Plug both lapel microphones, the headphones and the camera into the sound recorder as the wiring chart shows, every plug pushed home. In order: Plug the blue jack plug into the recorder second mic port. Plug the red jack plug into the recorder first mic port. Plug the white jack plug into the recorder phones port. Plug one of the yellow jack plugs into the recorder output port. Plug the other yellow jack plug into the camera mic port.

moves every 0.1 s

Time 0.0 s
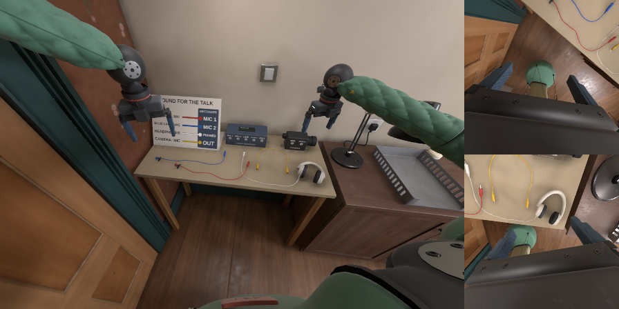C544 R592614397500600500597500524110e675585306 L437592356500600500597500524110e368463278

R499498498 L499499498
R499496499 L499497498
R499492499e496499505 L499493499e502498508
R499486499e496492504 L499486499e502491508
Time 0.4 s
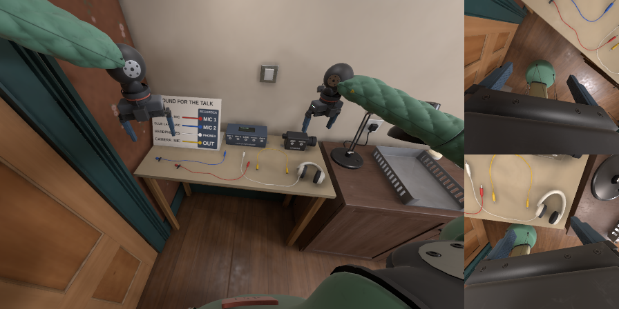C544 R592614397500600500597500524110e675586306 L437592356500600500597500524110e368464278

R500479498e496485504 L499480499e502484508
R500475498e496484505 L499476498e501483507
R499471498e496483506 L499472498e500482505
R499474499e495485506 L499474498e501482506
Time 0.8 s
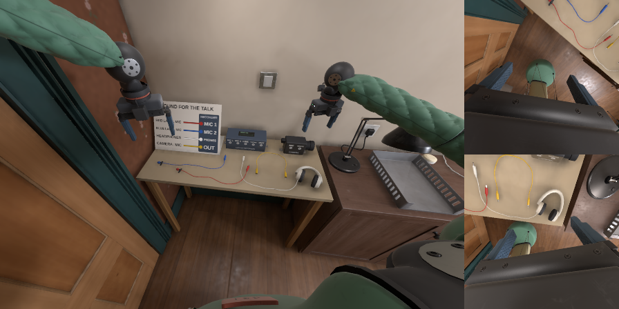C544 R592612397500600500597500524110e675585306 L437591356500600500597500524110e368464277

R499475499e496484505 L499475499e502482507
R499479499e496484505 L499479499e502483509
R499478498e496484505 L499478499e502483509
R499477498e496483504 L499477499e502481508
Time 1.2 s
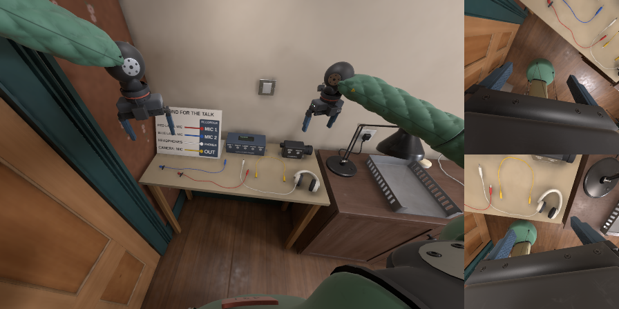C544 R592613397500600500597500524110e675586306 L437591356500600500597500524110e368464277

R500475498e496483505 L499475498e502481507
R500475498e496483505 L500476498e502481507
R499476498e496484505 L500477498e502482508
R499478498e496485505 L499479498e502483509
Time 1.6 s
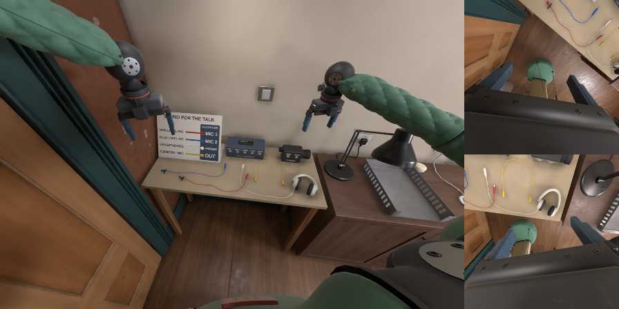C544 R592613397500600500597500524110e675584306 L437591356500600500597500524110e368463277

R499477499e496484505 L499478499e502482508
R499478499e496484505 L499479499e502483509
R499478499e496485505 L499479498e502483509
R499479498e496485505 L499479498e502483509
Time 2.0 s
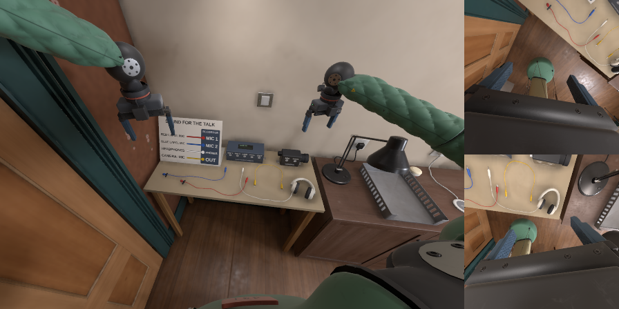C544 R592613397500600500597500524110e675584306 L437591356500600500597500524110e368463277

R499482498e496485504 L499482498e503484510
R500488498e496491504 L499488498e503489511
R500493499e496498505
Re495506506
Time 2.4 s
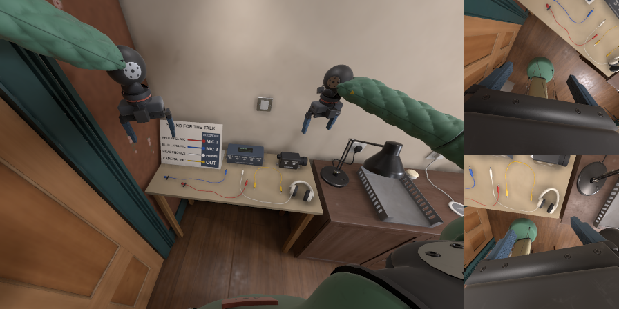C544 R592615397500600500597500524110e675584305 L437593356500600500597500524110e368463278

hold
hold
hold
hold
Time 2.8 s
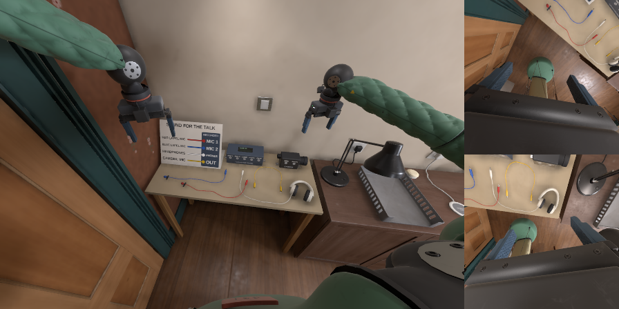C544 R592615397500600500597500524110e675585305 L437593356500600500597500524110e368463277

B503495497
B507486493
B511476489
B514468485
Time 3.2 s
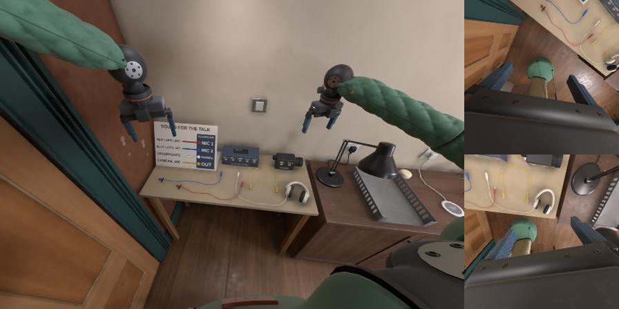C544 R593614398500600500597500524110e676585307 L438593357500600500597500524110e370463278

B517462482
B520456479
B521453477
B521454477
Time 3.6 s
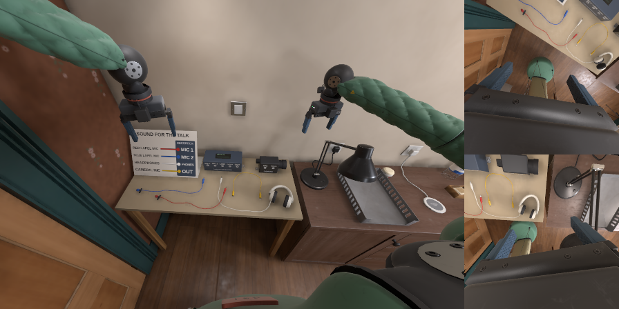C545 R592615397500600499597500524110e672585304 L437593356500600499597500524110e366463274

B520455478
B518460481
B516465483
B512473487
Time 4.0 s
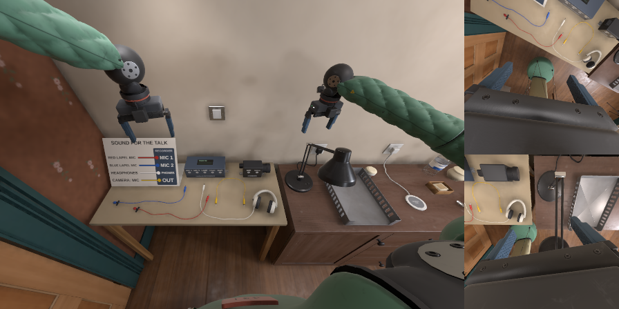C545 R591615396500600500597500524110e672585304 L436592355500600500597500524110e365463274

B508482491
hold
hold
hold
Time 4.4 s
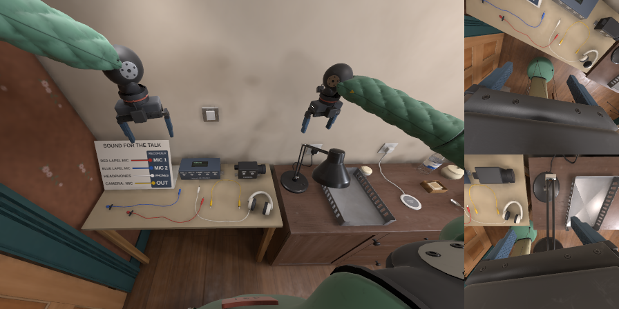C545 R590614396500600500597500524110e674585305 L435592355500600500597500524110e366463275

hold
hold
hold
hold
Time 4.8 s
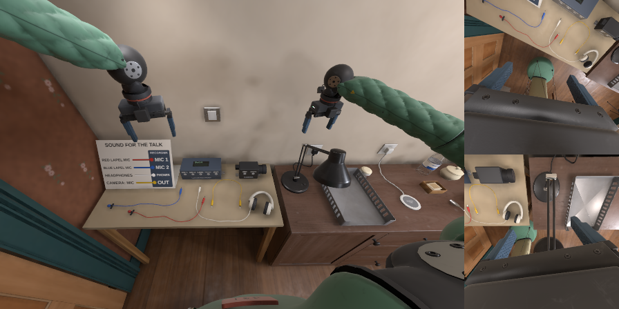C544 R592615397500600500597500524110e676585306 L437593356500600500597500524110e369463278

hold
hold
hold
hold
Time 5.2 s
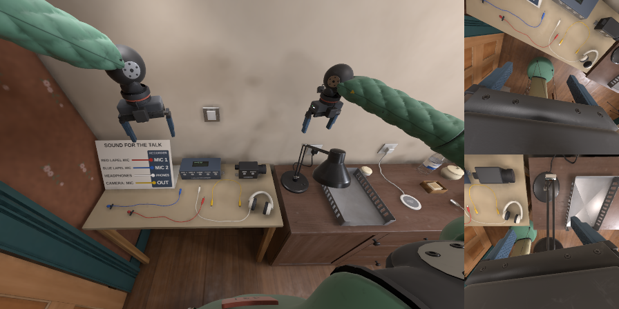C544 R591614397500600500597500524110e675585305 L437592356500600500597500524110e368463277

R499498498 L497509502501501500460e496515517
L497522507502501501460e487529525
L494537512503502501460e477547532
L492546515504502501460e470559534
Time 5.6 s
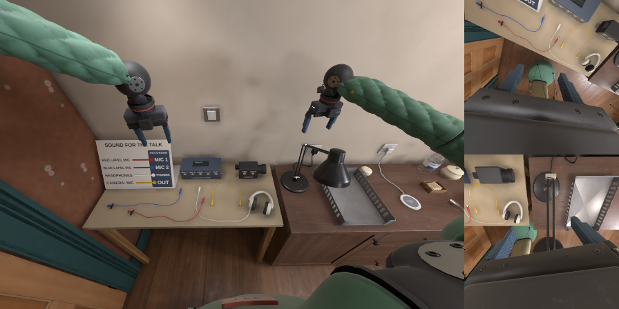C544 R592614397500600500597500524110e675585306 L435603360499600503598501522070e362473284

L490552516505502500460e466569533
L489553516505503500461e467574530
L489552515505503500500e470577526
L491551514506503501500e473579522
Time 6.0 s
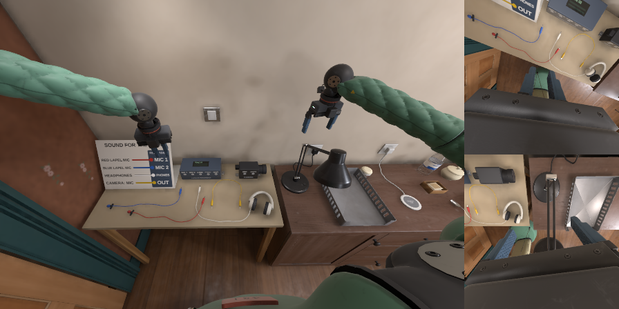C545 R592615397500600500597500524110e676585305 L431626367498600509598500518025e348501293

L492552515506503501500e477579518
L492552515506502501500e490563518
L491554516505502500500e502546520
L492553516505503500500
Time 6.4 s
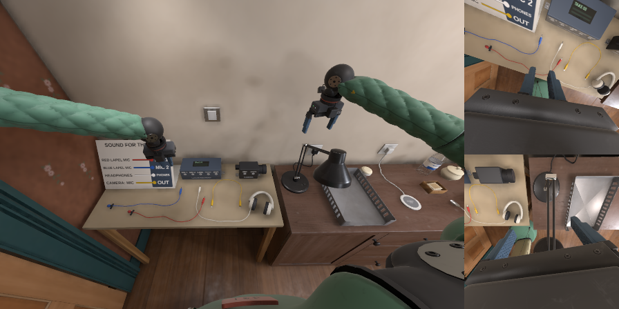C544 R592614397500600500597500524110e676584305 L428649374498599516599500515025e342526300

L492553515505503500500
L492552513505502501500e508535518
L492553512505502500500e510535518
L493553513505503500500e510540517
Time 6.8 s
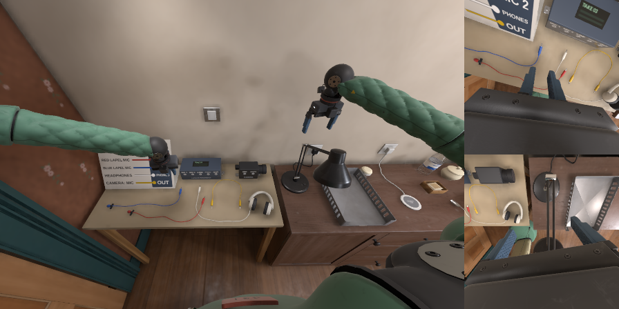C544 R592614397500600500597500524110e676584304 L425671380498598522599500511025e344540305

L493554512504502500500e505554511
Re495505507 L494553511504502500500e503558506
L494550510504502500500e501560501
L494545509504502500500e504553501
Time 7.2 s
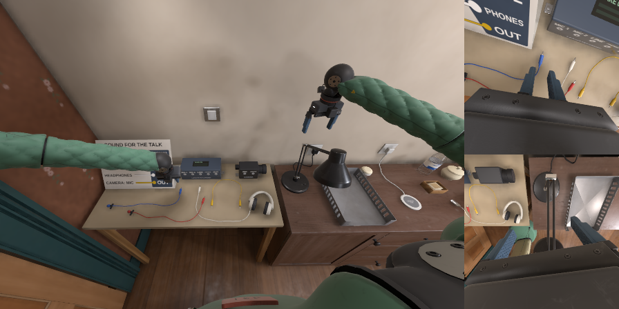C545 R592614397500600500597500524110e676584304 L423693385498597526600500508025e344562307

L495533506e507533504
L497522504502501500500
L499510502
L500502500
